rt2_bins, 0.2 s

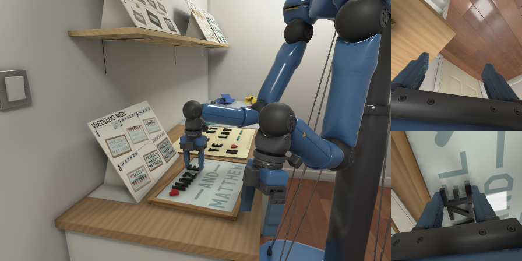R 523 -7 40, 0 0 -100, -94 35 0, 49. L 374 435 108, 17 12 -98, -30 95 6, 94. Base. Camera 501 944 463, 1 -96 -28, -100 -1 -2

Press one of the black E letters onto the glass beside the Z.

0 128 128 128 128 128 128 150 128 128 128 128 128 128 0 128 128 128
